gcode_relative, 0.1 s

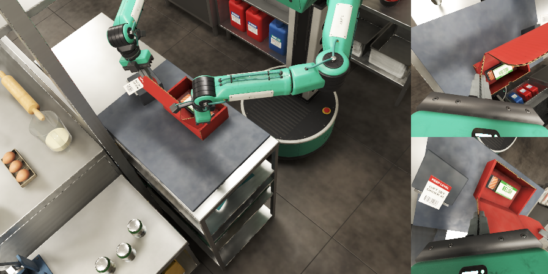R 734 -117 1082, -6 26 -96, -58 78 24, 2. L 730 156 1083, 4 -31 -95, -56 -80 24, 2. Base. Camera 1108 805 2161, -27 -45 -85, -71 69 -14

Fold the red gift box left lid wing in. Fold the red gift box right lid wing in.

T1 G91 G1 X-6.2 Y3.1 Z0.0 A-1.3 B-2.2 C-3.7 S0.0
T2 G91 G1 X-6.1 Y-2.9 Z-0.1 A1.1 B-2.6 C3.9 S0.0
